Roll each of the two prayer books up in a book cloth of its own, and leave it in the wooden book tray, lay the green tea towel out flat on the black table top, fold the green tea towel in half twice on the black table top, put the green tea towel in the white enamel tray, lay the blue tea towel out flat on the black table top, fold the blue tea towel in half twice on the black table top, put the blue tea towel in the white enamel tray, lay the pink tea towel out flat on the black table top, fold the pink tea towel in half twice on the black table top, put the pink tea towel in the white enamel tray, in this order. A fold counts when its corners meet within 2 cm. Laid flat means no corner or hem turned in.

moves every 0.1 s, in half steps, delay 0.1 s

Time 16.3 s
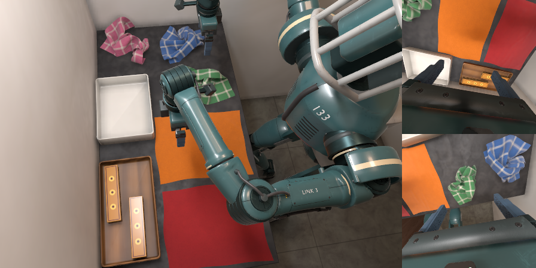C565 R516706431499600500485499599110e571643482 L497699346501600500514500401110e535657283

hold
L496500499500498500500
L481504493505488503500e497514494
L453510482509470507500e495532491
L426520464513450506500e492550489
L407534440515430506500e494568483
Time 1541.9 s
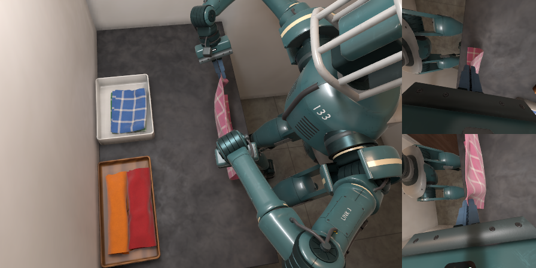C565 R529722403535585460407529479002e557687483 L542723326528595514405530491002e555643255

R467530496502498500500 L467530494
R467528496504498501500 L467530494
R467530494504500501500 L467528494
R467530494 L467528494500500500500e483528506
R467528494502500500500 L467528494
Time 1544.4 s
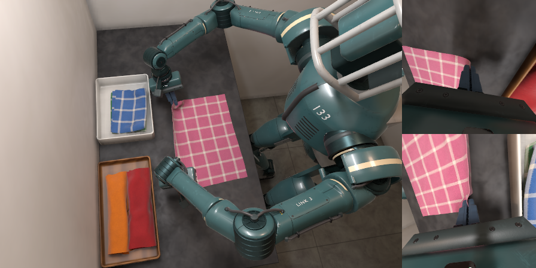C565 R490757398527594477404523482002e533702457 L502758320522597509403523490002e538669270

R483514496507500505500 L483512496499500504500
R486512498507500505500e490494489 L486512498499498504500
R486508498505500505500 L488510498499498504500
R490506499503500504500 L490508497498500502500
R492506499503500504500 L492506497498500502500
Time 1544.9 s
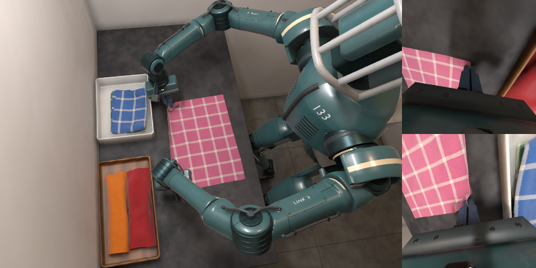C565 R485760397523596482403520483002e530702454 L498761319519598508403520489002e537671271

hold
hold
hold
hold
R498500502
R496500503503502504500 L498500500
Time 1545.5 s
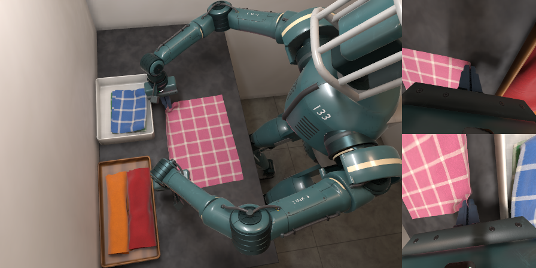C565 R484761397521596483403518483002e530702454 L497762319518598507402519489002e537671272

R494500503505502505500
R492502503505500507500 L498500500498500500500
R493502505505500507500 L496502501
R493502505505500507500 L496502499498500502500
R492502503505500507500
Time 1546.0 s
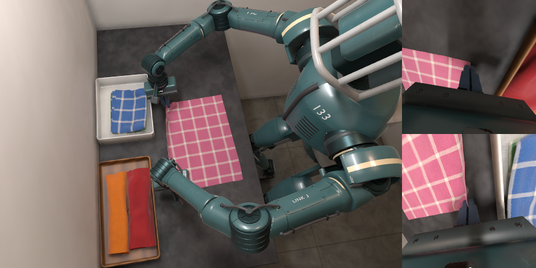C565 R483761398515598487402513485002e530701455 L497762319518598506402518489002e537671272

R492500503503500508500 L498500500
R492500503503500506500 L498500500
R494500503503500504500 L498500500
hold
hold
